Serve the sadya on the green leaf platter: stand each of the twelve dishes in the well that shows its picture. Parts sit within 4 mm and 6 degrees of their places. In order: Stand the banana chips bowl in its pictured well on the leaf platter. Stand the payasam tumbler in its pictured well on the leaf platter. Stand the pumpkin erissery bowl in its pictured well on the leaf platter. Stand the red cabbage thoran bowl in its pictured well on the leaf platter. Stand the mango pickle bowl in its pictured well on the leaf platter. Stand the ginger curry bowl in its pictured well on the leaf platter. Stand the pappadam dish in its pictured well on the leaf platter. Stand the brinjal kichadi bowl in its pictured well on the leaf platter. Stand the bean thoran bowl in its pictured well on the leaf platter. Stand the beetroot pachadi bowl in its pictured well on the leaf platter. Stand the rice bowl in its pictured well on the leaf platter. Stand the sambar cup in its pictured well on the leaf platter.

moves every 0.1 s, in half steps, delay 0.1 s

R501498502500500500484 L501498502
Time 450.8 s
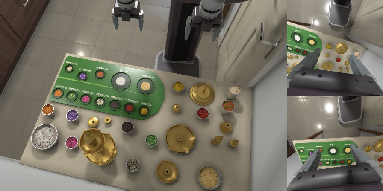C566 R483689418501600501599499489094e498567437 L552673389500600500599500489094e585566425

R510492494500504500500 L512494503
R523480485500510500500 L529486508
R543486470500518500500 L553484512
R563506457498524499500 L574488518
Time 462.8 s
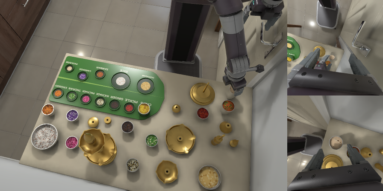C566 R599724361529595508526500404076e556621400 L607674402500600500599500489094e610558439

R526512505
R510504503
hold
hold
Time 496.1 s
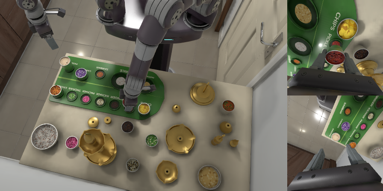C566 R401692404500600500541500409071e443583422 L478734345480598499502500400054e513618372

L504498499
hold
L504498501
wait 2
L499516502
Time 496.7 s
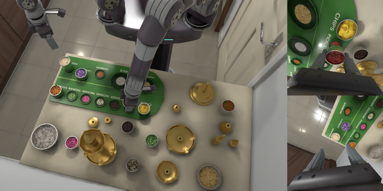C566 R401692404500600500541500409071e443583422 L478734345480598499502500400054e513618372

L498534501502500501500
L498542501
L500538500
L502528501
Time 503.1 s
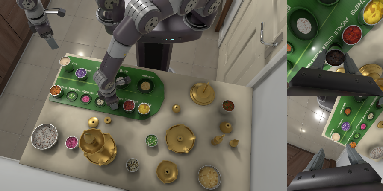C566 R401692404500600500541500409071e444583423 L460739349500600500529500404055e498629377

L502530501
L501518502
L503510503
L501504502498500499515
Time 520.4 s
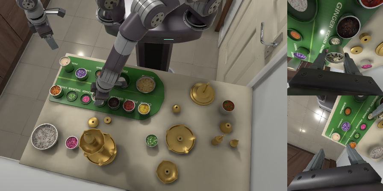C566 R401692404500600500541500409071e444584423 L441733353459591498503500400055e503629382

hold
hold
hold
L499516504
L497534505
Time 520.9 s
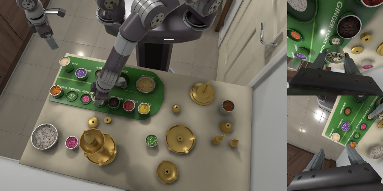C566 R401692404500600500541500409071e444584423 L441734353458591499502500400055e503630381

L497544503
L499540502
L501530502
L501518502
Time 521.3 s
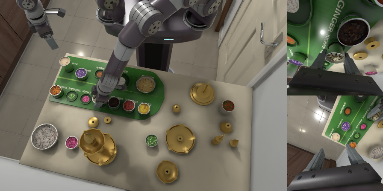C566 R401692404500600500541500409071e444584423 L440743354459591499503500400055e501637381

L502508501
L502502501500500500515
hold
hold
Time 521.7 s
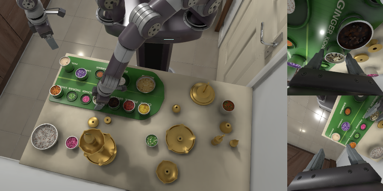C566 R401692404500600500541500409071e444584423 L440745354459591499502500400070e501639381

hold
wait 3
L501478502
L506458500
L523448483
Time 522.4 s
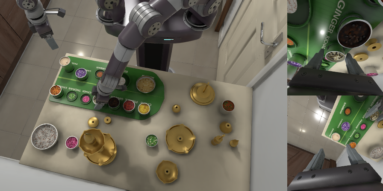C566 R401692404500600500541500409071e444584423 L440742354459591499503500400070e501638381

L544454466
L566466449
L578480440500500500508
L583490438
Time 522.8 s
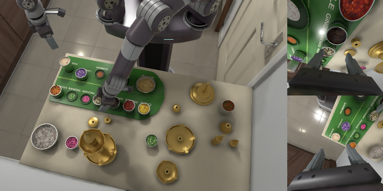C566 R401692404500600500541500409071e444584423 L450734346458591499502500400074e507630378

L584492436501500498500
L584494436
L584496434
L584496434
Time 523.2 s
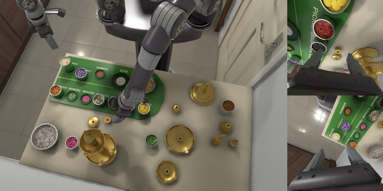C566 R401692404500600500541500409071e444584423 L467733333459591499502500400078e517629371

L584498436
L582498435
L584500436
L583506438
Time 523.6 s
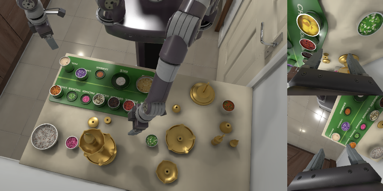C566 R401692404500600500541500409071e444584423 L484733319459591499502500400078e528630363

L581510439
L570514447
L555512457
L536508475
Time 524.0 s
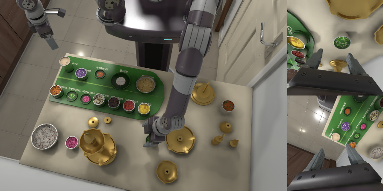C566 R401692404500600500541500409071e444584423 L499735307459591499502500400078e537635356

L518502486
hold
hold
hold
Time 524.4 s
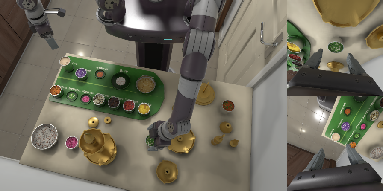C566 R401692404500600500541500409071e444584423 L503736304459591499502500400078e540637354

hold
hold
L499516502
L499534502
L499544504
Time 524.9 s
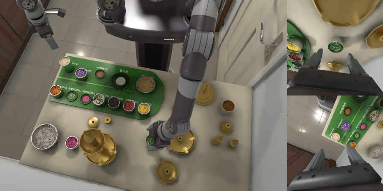C566 R401692404500600500541500409071e444584423 L503737304459591499502500400078e539638354

L499540502
L501530502
L501518502
hold
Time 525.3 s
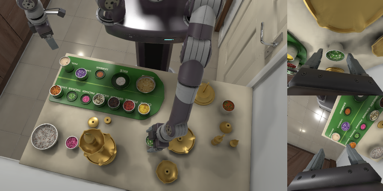C566 R401692404500600500541500409071e444584423 L502746304459591499502500400078e539645353

L502500501500500500500
hold
L502498501500500500466
L501498502
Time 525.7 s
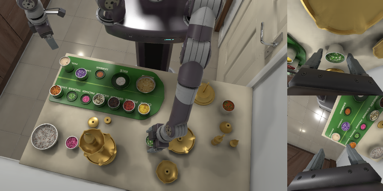C566 R401692404500600500541500409071e444584423 L502747304459591499502500400078e539646352

hold
hold
L501488502
L499466504
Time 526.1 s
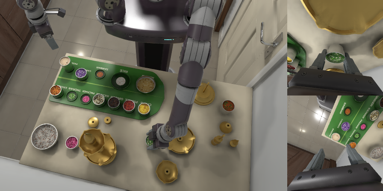C566 R401692404500600500541500409071e444584423 L502746304459591499502500400054e539646353

L480452513500502500500
L450452532500504500500
L425462548500506500500
L412470557500508500500
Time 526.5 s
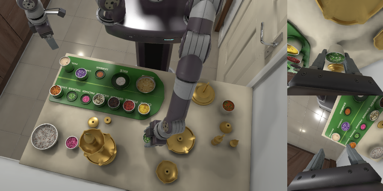C566 R401692404500600500541500409071e444584423 L497739307460591499501500400054e536639355

L407476560502508501500
L405478559501508502500
L405480559501508502500
L407480560499508502500
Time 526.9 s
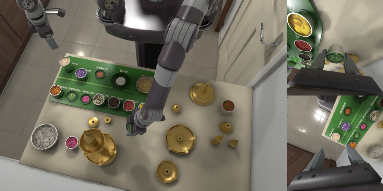C566 R401692404500600500541500409071e444584423 L478734319460592502496500400054e525634362

L407480560500508500500
L405478561500508500500
L405480559501508502500
L405482559501508502500
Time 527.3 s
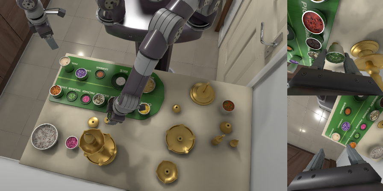C566 R401692404500600500541500409071e444584423 L458730331460592504490500400054e514632369

L405488559499508502500
L405496559499508502500
L403504561499506502500
L403508561499506502500
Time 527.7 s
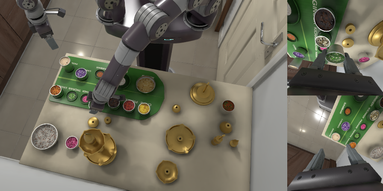C566 R401692404500600500541500409071e444584423 L438728343460592506485500401054e503634375

L405512559499508502500
L405516559499508502500
L415516554499506502500
L427514547499506502500
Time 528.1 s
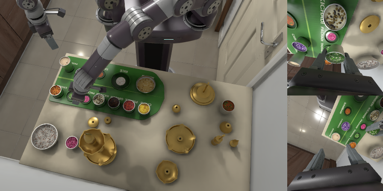C566 R401692404500600500541500409071e444584423 L418731355461592508480500402054e492645382

L447508533
L470504519
L488500507
hold
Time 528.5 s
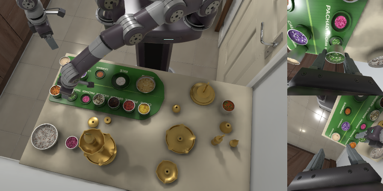C566 R401692404500600500541500409071e444584423 L406734362461592509477500403054e487656386

L504498501500502500500
L504498501
hold
hold
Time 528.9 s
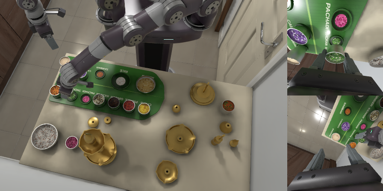C566 R401692404500600500541500409071e444584423 L405734363461591510476500403054e487658386

hold
hold
hold
L504496501
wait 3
L501514504
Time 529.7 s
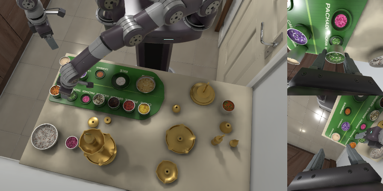C566 R401692404500600500541500409071e444584423 L405734363461591510476500403054e487658386

L501532504502500499500
L501542504
Re498498499 L501538502e499548502
L501528502
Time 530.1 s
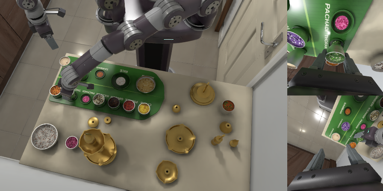C566 R401692404500600500541500409071e444584423 L405739363462592511476502403054e487666386

L503518503
L504508501
L504504501500500500516
hold
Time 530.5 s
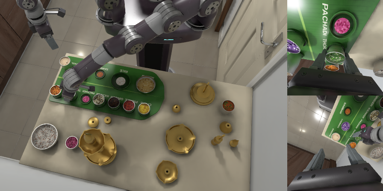C566 R401692404500600500541500409071e444584423 L405744363461592511476501403054e487671386

hold
L501496502
Le497490503
Le497490503
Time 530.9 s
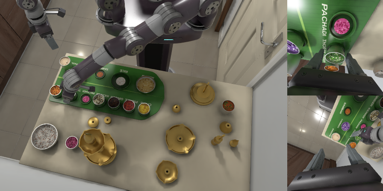C566 R401692404500600500541500409071e444584423 L405744363462592511476501403070e487673387

hold
hold
hold
R503484495499492502508 L504476501
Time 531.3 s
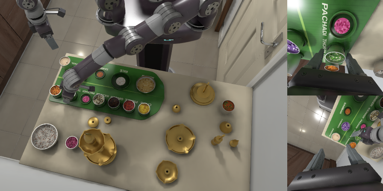C566 R401692404500600500541500409071e444584423 L405744363462592511476501403070e487672386

R505472483498484501500e510488501 L506452500500498500500
R508468463498474501500 L528436495499488498500
R513474445498470501500 L558440493498478493500
R513486431497466503500 L586448488498470491500
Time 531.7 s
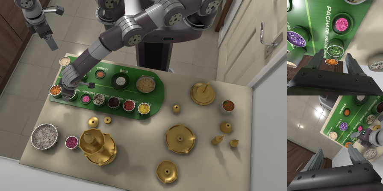C566 R402687398499600499553500415079e446582423 L408736362462592508482501402070e486657386

R515496423497462503500 L604458485499466489500
R516506419497460503500 L614466483499462487500
R515516421495462503500 L614472483501462488500
R512524425495462503500 L614474483501464488500
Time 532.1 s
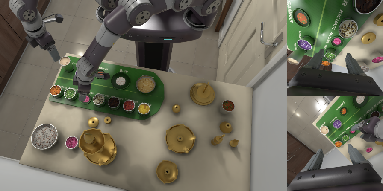C566 R404687383497600498574501432079e446583418 L429727359467594498507501400070e493630386

R512530426495462503500 L612474483502464486500
R514534427495462503500 L612474483504464486500
R515538428493462502500 L614474483504462486500
R514540431494462500500 L614476483503462488500
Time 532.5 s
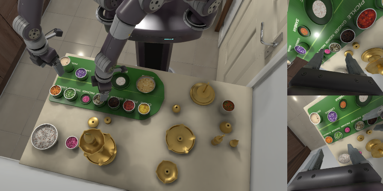C566 R406694367497600494589501455079e442587408 L452722355475597493532501405070e502615385

R514540433494462500500 L614474483503462488500
R514540433494462500500 L612474485505462489500
R514542433495460503500 L614474485508462488500
R514544433495460503500 L614476485507464489500
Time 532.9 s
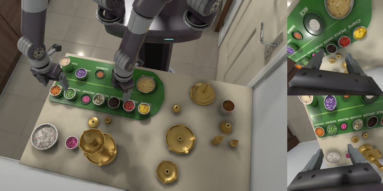C566 R408702353499600491598499481079e438593397 L475717352484598490556501417070e513605384

R513544435494462500500 L614474485507464489500
R513544435494462500500 L612472485507462489500
R513544435494462500500 L612472485507462489500
R513544435494462500500 L614474485509462490500
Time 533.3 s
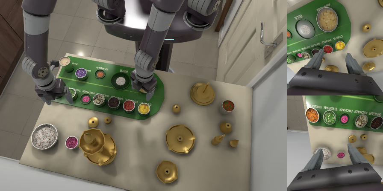C566 R411712339501599488600500509079e435602387 L497712349492599492576501435070e525598384

R513544435494462498500 L611474487508464492500
R513544435494462498500 L603474486508466494500
R513544435494462498500 L592476490508470494500
R513544437494462498500 L569482492506476493500
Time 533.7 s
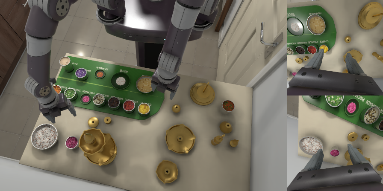C566 R413721325506599486594499535079e433613377 L519707346497600497589501455070e537593383

R513544437494462498500 L549488495503484495500
R513544435494462498500 L526492495503492497500
R513544437494462498500 L511496499501496498500
R510538447496466499500
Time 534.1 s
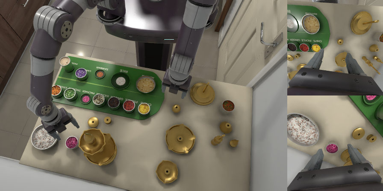C566 R416730312512598486581499559079e432627368 L527705345500600500593500464070e542591383

R509530459496474499500
R505518474496484499500
R504510486498492499500
hold
